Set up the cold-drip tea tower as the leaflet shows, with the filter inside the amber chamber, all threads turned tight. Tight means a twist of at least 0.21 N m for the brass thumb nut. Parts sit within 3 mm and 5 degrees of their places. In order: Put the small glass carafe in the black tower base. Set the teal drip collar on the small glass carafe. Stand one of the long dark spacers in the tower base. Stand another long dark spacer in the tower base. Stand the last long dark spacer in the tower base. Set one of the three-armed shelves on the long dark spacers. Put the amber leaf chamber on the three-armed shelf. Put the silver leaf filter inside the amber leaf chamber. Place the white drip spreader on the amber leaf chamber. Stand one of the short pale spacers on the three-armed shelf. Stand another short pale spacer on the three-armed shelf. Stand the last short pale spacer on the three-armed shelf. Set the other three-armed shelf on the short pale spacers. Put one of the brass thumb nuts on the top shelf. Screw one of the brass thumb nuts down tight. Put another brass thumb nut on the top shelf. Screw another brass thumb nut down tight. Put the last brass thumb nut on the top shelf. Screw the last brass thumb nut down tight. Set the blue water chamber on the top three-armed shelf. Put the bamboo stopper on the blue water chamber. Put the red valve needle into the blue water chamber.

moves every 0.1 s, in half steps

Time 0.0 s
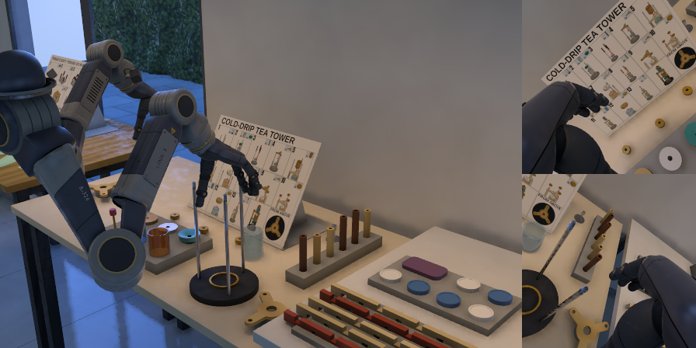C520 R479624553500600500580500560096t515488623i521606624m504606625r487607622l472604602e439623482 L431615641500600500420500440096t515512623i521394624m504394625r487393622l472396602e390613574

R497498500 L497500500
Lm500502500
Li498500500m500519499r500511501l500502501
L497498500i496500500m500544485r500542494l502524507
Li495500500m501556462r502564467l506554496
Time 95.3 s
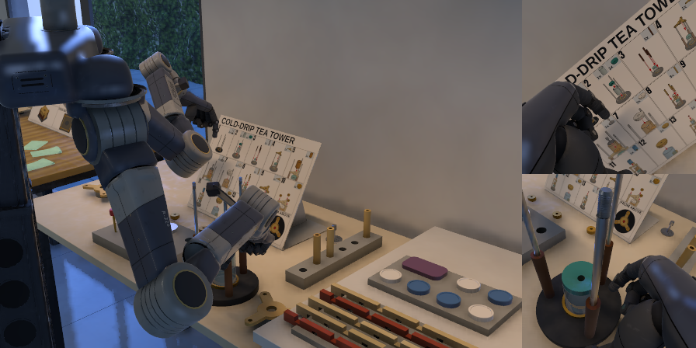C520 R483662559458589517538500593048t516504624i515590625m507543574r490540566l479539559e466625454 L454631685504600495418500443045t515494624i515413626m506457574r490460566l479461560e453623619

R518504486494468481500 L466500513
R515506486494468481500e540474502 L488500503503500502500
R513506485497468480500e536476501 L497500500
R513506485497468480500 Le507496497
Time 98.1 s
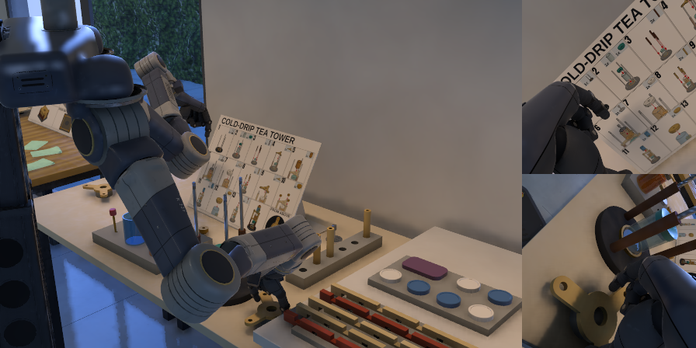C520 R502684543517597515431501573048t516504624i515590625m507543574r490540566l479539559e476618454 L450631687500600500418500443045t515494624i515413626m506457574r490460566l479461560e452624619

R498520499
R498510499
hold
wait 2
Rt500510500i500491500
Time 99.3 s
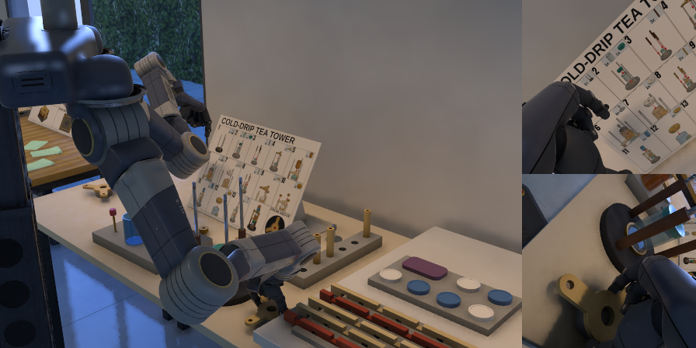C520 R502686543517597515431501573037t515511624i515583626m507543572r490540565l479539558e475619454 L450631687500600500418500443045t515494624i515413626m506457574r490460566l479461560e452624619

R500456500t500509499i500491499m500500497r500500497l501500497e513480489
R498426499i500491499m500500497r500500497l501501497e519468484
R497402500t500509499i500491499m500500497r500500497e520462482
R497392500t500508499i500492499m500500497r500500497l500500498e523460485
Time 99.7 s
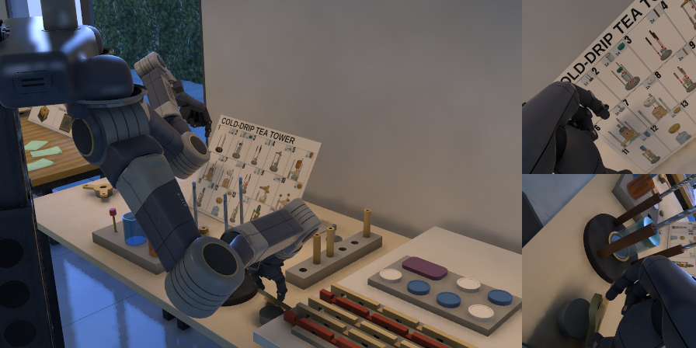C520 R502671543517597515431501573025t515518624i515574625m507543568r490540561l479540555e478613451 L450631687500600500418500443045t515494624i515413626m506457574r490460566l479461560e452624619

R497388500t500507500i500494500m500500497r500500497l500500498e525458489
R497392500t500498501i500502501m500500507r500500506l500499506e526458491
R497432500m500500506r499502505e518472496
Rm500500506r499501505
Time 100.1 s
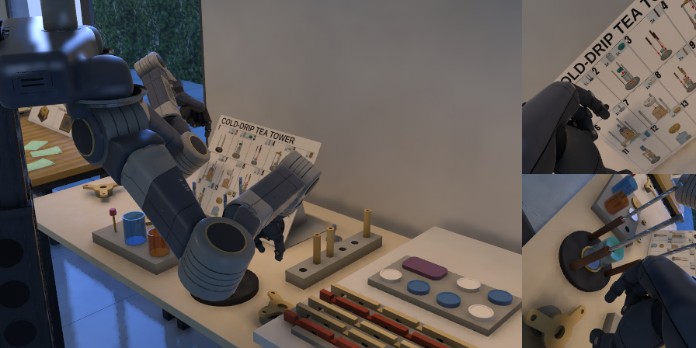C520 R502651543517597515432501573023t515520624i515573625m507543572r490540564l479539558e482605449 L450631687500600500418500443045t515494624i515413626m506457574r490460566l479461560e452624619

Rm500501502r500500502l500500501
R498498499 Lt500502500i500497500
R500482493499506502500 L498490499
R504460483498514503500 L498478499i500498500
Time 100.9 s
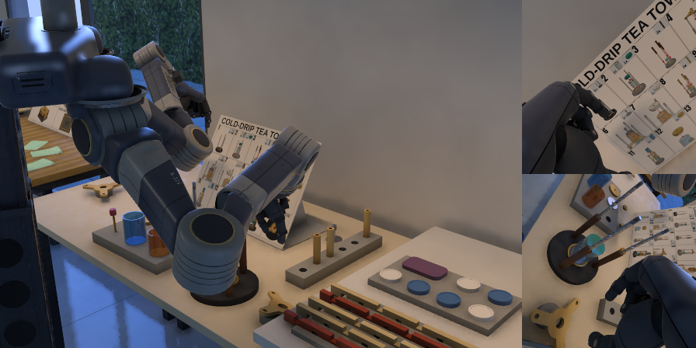C520 R504636536515598508449501586026t515518625i515575625m507544574r490540566l479539559e480598443 L450624687500600500418500443048t515496624i515410626m506457574r490460566l479461560e453620623

R510438473497534508500e489464475
R508440471497534508500
R508440471497534508500
R507442473499534509500
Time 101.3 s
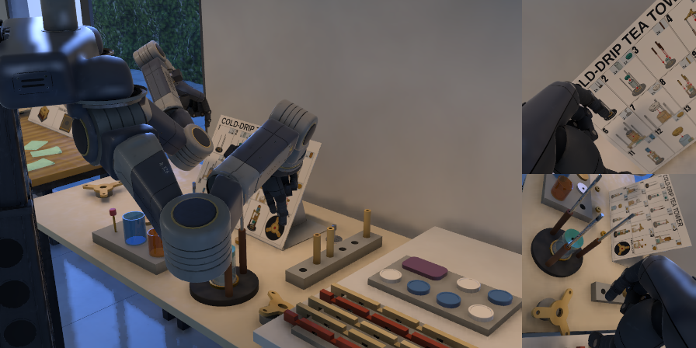C520 R506622529511599503474500596026t515518625i515575625m507544574r490540566l479539559e477591438 L450624686500600500418500443048t515496624i515410626m506457574r490460566l479461560e453620624

R509442474499532509500e488462482
R511440471499532509500e489460485
R509436470499534509500e484458481
R510434468501534508500e483458486
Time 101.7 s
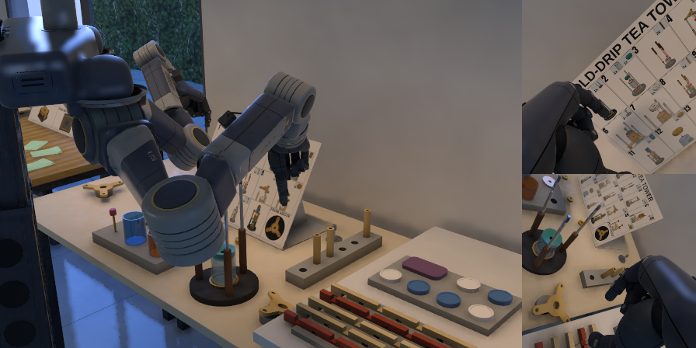C520 R509609523505600500499500600026t515518625i515575625m507544574r490540566l479539559e473583434 L450624686500600500418500443048t515496624i515410626m506457574r490460566l479461560e453620623

R510434468501530508500e483460486
R509438470501526506500e487462491
R505458479500516503500e490476493
hold
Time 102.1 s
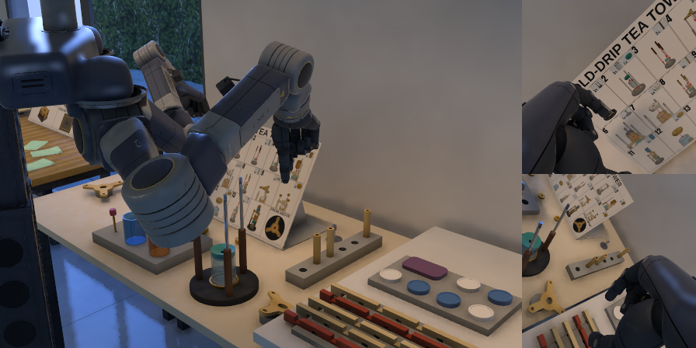C520 R511597517500600500518500598026t515518625i515575625m507544574r490540566l479539559e470575431 L450624686500600500418500443048t515496624i515410626m506457574r490460566l479461560e453620624

hold
hold
hold
R497498500
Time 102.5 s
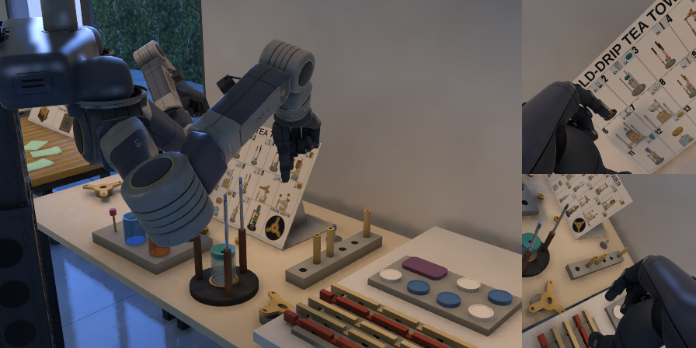C520 R511597517500600500518500598026t515518625i515575625m507544574r490540566l479539559e470575431 L450624686500600500418500443048t515496624i515410626m506457574r490460566l479461560e454620624

R497492500e503492502 L497492500e501492498
R498478499e502478501 L497478500e501478498
R498464499e502464501 L498464499e501464498
R497452500e503456502 L498452499e502456501
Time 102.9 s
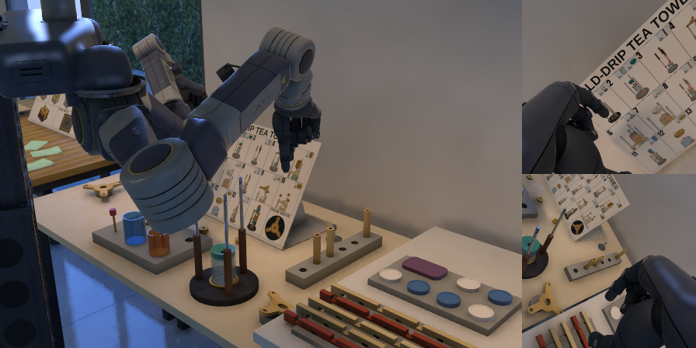C520 R511591517500600500518500598026t515518625i515575625m507544574r490540566l479539559e470571431 L450618686500600500418500443048t515496624i515410626m506457574r490460566l479461560e454616624

R497448500e506452502 L498448499e502452504
R497450500e503454502 L497450500e502454504
R497456500e503458502 L499456502e502458501
R498462499e502462501 L499462502e500460497
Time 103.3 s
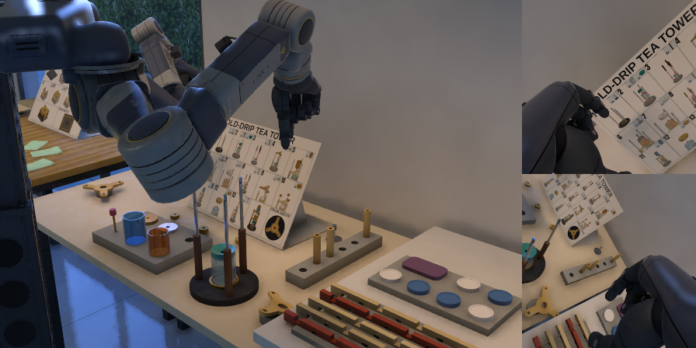C520 R511580517500600500518500598026t515518625i515575625m507544574r490540566l479539559e470561431 L450608687500600500418500443048t515496624i515410626m506457574r490460566l479461560e454606625

R498470499e500464500 L498470499e499464492
R496482499e498476499 L498482499e497478490
R496494499
hold
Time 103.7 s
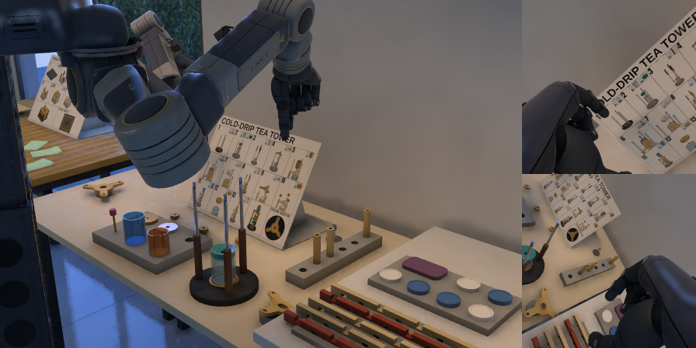C520 R511578517500600500518500598026t515518625i515575625m507544574r490540566l479539559e470556431 L450605686500600500418500443048t515496624i515410626m506457574r490460566l479461560e454601623

L497500500
hold
hold
B499496500
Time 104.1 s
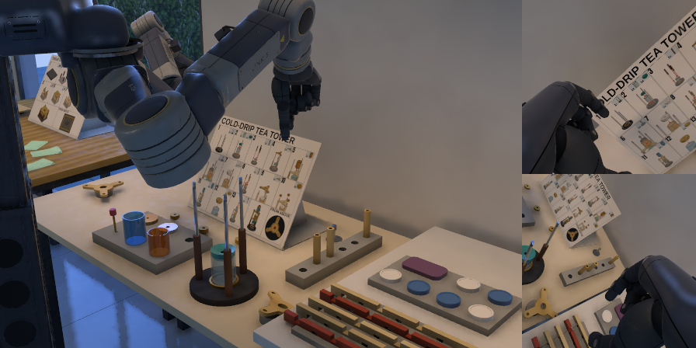C520 R511578517500600500518500598026t515518625i515575625m507544574r490540566l479539559e470556431 L450605687500600500418500443048t515496624i515410626m506457574r490460566l479461560e454601623

B496486500
B492472500
R499500487 B488460499
R500500483502502501500 B485452499
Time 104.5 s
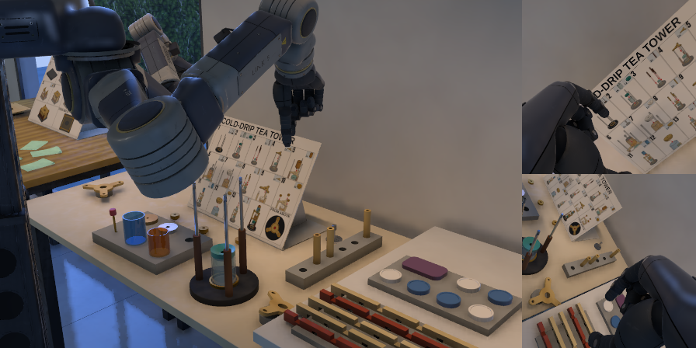C520 R511577503500600500518500598026t515518625i515575625m507544574r490540566l479539559e470556420 L451605673500600499418500443048t515496624i515410626m506457574r490460566l479461560e454601612

R499500487 B484446499
B483443499
B483443499
B484447499
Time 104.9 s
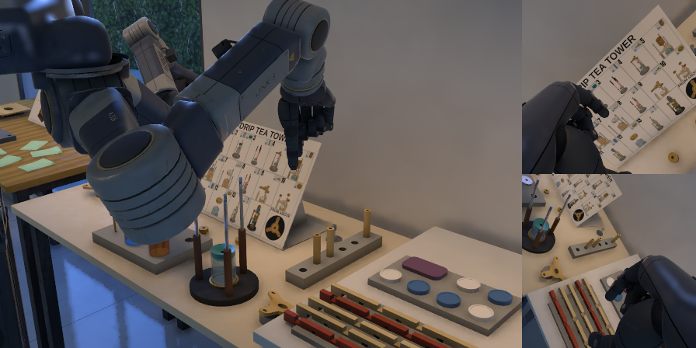C520 R513578476500600500519500598026t515518625i515575625m507544574r490540566l479539559e471555394 L453605646500600500418500443048t515496624i515410626m506457574r490460566l479461560e456601587

B487454500
B489464500
B493475499
B496488499
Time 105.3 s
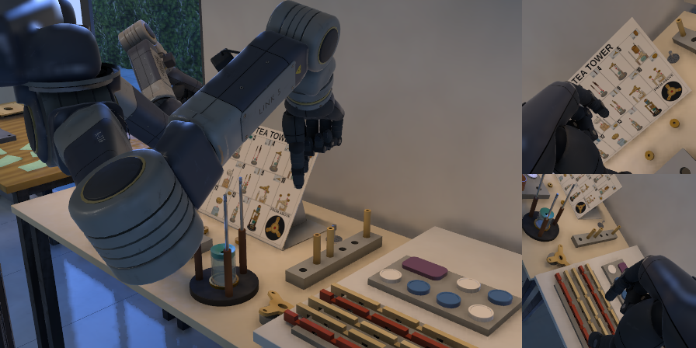C520 R514578460500600501519499598026t515518625i515575625m507544574r490540566l479539559e472555377 L454604631500600500417500444048t515496624i515410626m506457574r490460566l479461560e457601569

hold
hold
hold
hold
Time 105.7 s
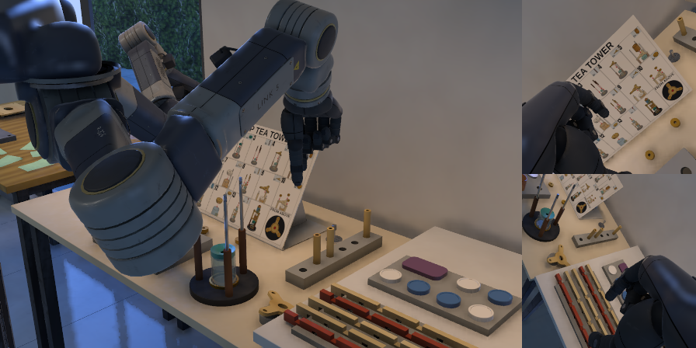C520 R513577463500600500519500598026t515518625i515575625m507544574r490540566l479539559e472555376 L454605633500600500418500443048t515496624i515410626m506457574r490460566l479461560e457601569

hold
hold
hold
hold
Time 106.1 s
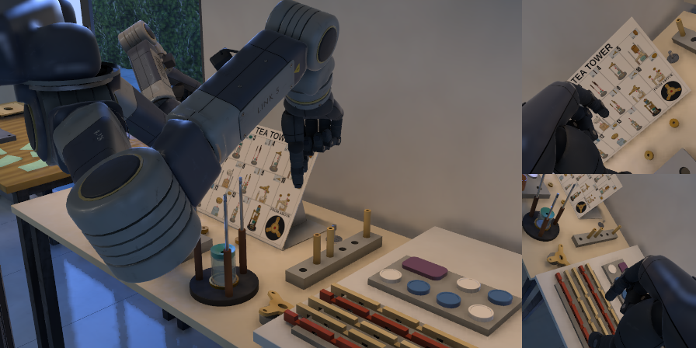C520 R513577461500600500519500598026t515518625i515575625m507544574r490540566l479539559e472555376 L454605631500600500417500444048t515496624i515410626m506457574r490460566l479461560e457601569

L512510479502496501500
L529520452502492504500
L544528428504488508500
L552534414505484511500
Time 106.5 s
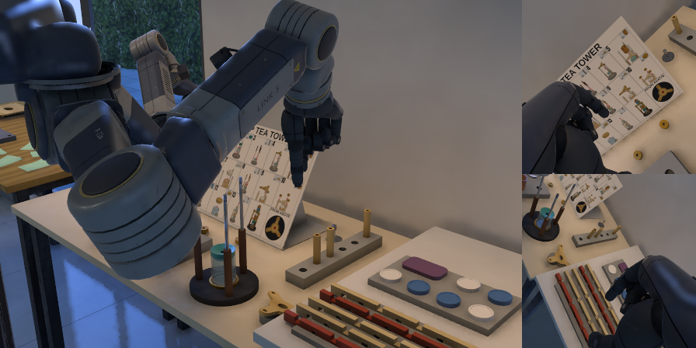C520 R513577462500600500519500598026t515518625i515575625m507544574r490540566l479539559e472555376 L461610620496600502422498438048t515496624i515410626m506457574r490460566l479461560e455607555

L554536411505482511500e453550380
L554538413506482512500e438542394
L554540413505480513500
L556540415503480512500
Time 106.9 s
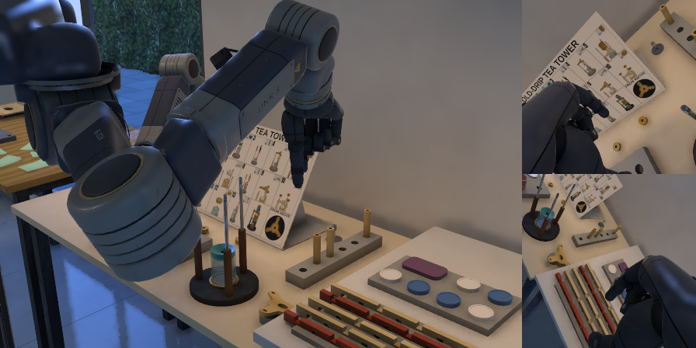C520 R513577461500600500519500598026t515518625i515575625m507544574r490540566l479539559e472555376 L473618601485599505432494427048t515496624i515410626m506457574r490460566l479461560e442617532

L556538415503478512500
L557540413502478514500
L558540411502478514500
L557540413502476514500
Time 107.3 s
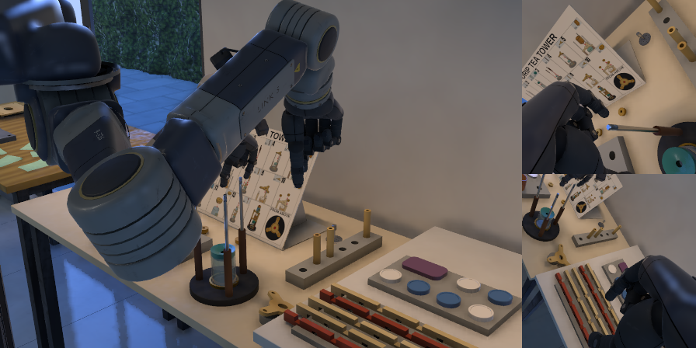C520 R513578461500600500519500598026t515518625i515575625m507544574r490540566l479539559e472555376 L486627582474597504446490416048t515496624i515410626m506457574r490460566l479461560e433620523

L556538415501476516500e518480461
L556538415500478514500e529472459
L556538415501478513500
L555542416501478513500
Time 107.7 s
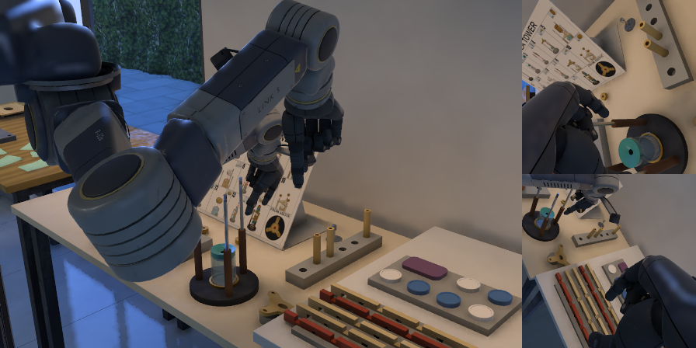C520 R513578461500600500519500598026t515518625i515575625m507544574r490540566l479539559e472555376 L498636563463593500463486408048t515496624i515410626m506457574r490460566l479461560e438614516

L552548420499478512500
L549556424499480512500
L539574442497482510500
L526592460496484509500
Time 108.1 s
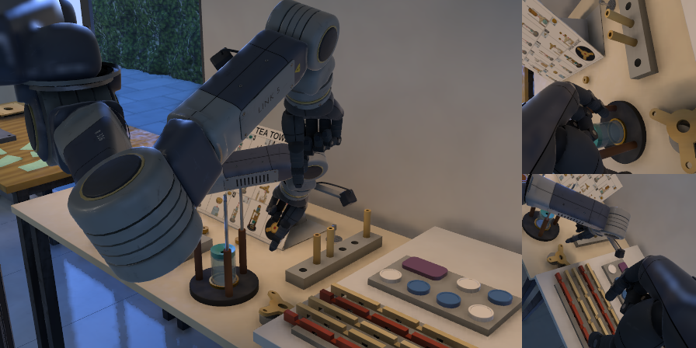C520 R513578461500600500519500598026t515518625i515575625m507544574r490540566l479539559e472555376 L508650548455589494478482404048t515496624i515410626m506457574r490460566l479461560e447607512

L511602481498490506500
L502602494499496502500
L497588500498498499500
L497566500
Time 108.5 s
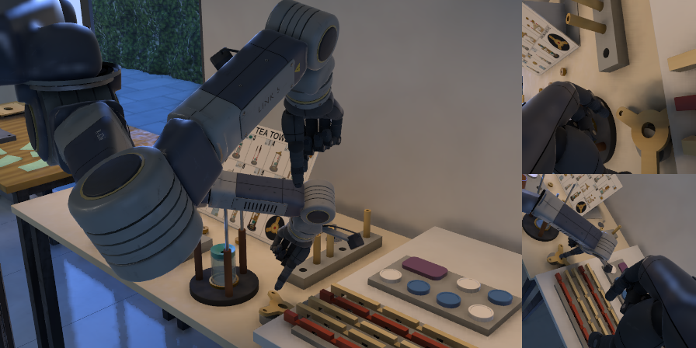C520 R513577462500600500519500598026t515518625i515575625m507544574r490540566l479539559e472555376 L509670546453588491482481403048t515496624i515410626m506457574r490460566l479461560e450606516

L497536500
hold
L497500500
Le502496494
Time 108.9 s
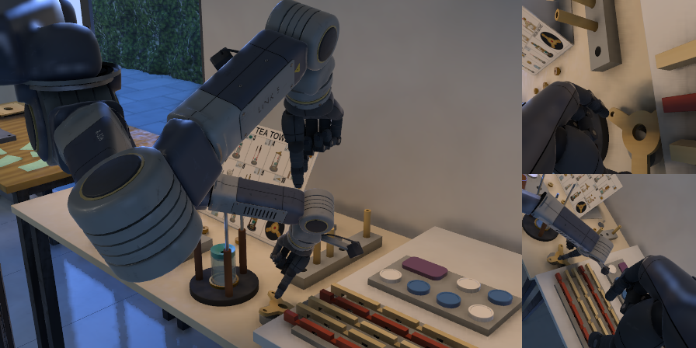C520 R513578461500600500519500598026t515518625i515575625m507544574r490540566l479539559e472555376 L509674546454588491482481403048t515496624i515410626m506457574r490460566l479461560e450607518

hold
hold
L498518503502502501500
L499540504
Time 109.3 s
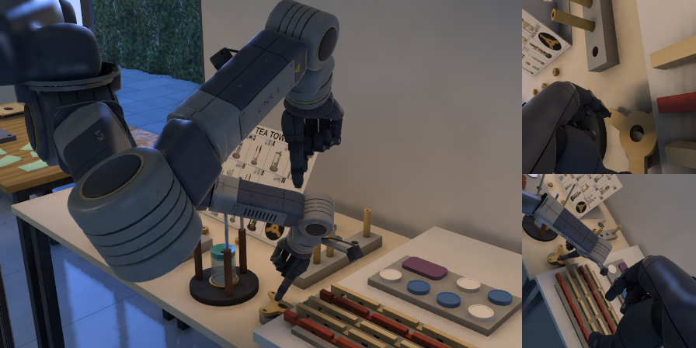C520 R513577461500600500519500598026t515518625i515575625m507544574r490540566l479539559e472555376 L509676546453588492482482403048t515496624i515410626m506457574r490460566l479461560e451606517

L499548504502502501500
L499544502
L497536500
L497526500
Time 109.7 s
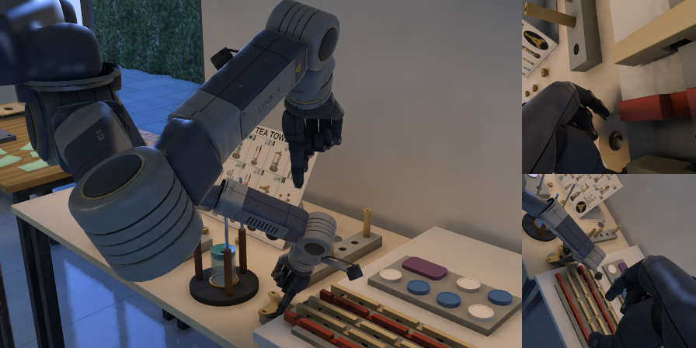C520 R514578461500600500519500598026t515518625i515575625m507544574r490540566l479539559e472555376 L509686546452588493481482403048t515496624i515410626m506457574r490460566l479461560e454605522

L499512502
L499502502
hold
hold
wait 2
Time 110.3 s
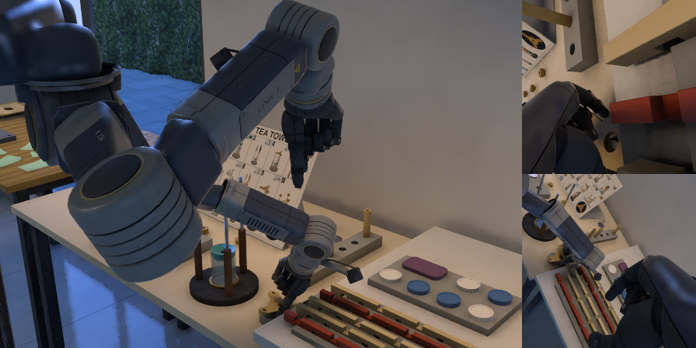C520 R513578461500600500519500598026t515518625i515575625m507544574r490540566l479539559e472555376 L509687546453588493481482403048t515496624i515410626m506457574r490460566l479461560e455605523

L495498504
hold
hold
hold
Lt500501500
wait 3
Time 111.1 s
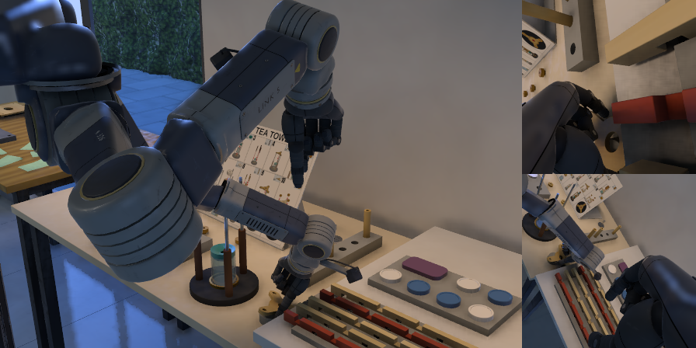C520 R513577461500600500519500598026t515518625i515575625m507544574r490540566l479539559e472555376 L509687547453588493481482403049t515497624i515410626m506457574r490460566l479461560e455605523

L497488500
L496472499
L496456499
L496442499
